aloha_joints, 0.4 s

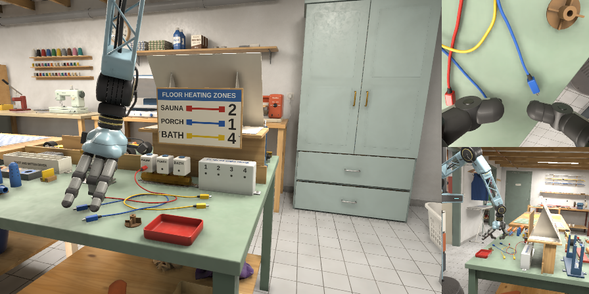R joints 8 63 32 108 -44 26 -166, 594 226 71, -14 15 -98, -79 -61 2, 25, tips 0 -25 157, 30 125 157, 0 23 160, -30 122 159. Torso joints 696. Camera 189 -426 334, 82 54 -20, 55 -84 1
[0.134, 1.097, 0.550, 1.892, -0.761, 0.460, -2.903, 0.16, 0.000, -0.025, 0.157, 0.030, 0.125, 0.157, 0.000, 0.023, 0.160, -0.030, 0.122, 0.159, 0.696]

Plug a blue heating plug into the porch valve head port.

[0.194, 1.161, 0.629, 1.935, -1.009, 0.534, -2.924, 0.16, 0.000, -0.024, 0.157, 0.030, 0.124, 0.158, 0.000, 0.023, 0.160, -0.030, 0.126, 0.156, 0.696]
